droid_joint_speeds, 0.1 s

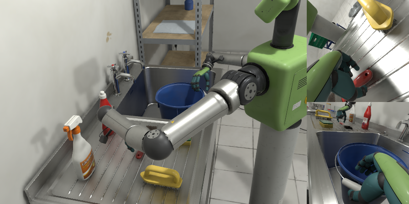R joints 57 18 -47 37 108 -94 -70, 572 -115 880, -46 33 -83, 12 94 30, 51, tips 15 14 124, 21 80 125, 4 80 125, -12 81 122, -27 82 109. L joints -7 78 -1 91 111 -104 -142, 323 493 923, 13 -17 -98, 78 63 -1, 26, tips 15 -18 124, 15 -76 126, 6 -43 74, -10 -40 67, -22 -39 60. Camera -525 956 1763, 71 -47 -53, -59 -81 -7

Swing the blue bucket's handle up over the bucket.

[-0.12, -0.07, 0.00, -0.01, -0.05, 0.11, -0.07, 0.47, 0.000, 0.000, 0.000, 0.000, 0.000, 0.000, 0.000, 0.000, 0.000, 0.000, 0.000, 0.000, 0.000, 0.000, 0.000, 0.10, -0.07, -0.10, -0.04, -0.07, -0.01, -0.01, 0.73, 0.000, 0.000, 0.000, 0.000, 0.000, 0.000, 0.000, 0.000, 0.000, 0.000, 0.000, 0.000, 0.000, 0.000, 0.000]
